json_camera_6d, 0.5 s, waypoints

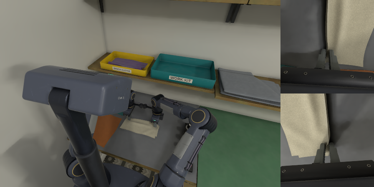R 107 218 1022, -1 78 62, 33 -59 74, 11. L -78 179 1068, -1 78 63, -33 59 -74, 8. Base. Camera 819, 1 -78 -62
{"right": {"position": [0.107, 0.218, 1.022], "rotation": [-0.945, -0.213, 0.248, 0.327, -0.587, 0.741], "gripper": 0.011}, "left": {"position": [-0.078, 0.179, 1.068], "rotation": [0.945, 0.214, -0.247, -0.327, 0.587, -0.740], "gripper": 0.008}, "base": [0.000, 0.000, 0.000]}

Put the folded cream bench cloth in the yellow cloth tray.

{"right": {"position": [0.108, 0.217, 1.025], "rotation": [-0.947, -0.204, 0.247, 0.320, -0.585, 0.745], "gripper": 0.005}, "left": {"position": [-0.077, 0.178, 1.070], "rotation": [0.944, 0.213, -0.251, -0.329, 0.590, -0.737], "gripper": 0.007}, "base": [0.000, 0.000, 0.000]}
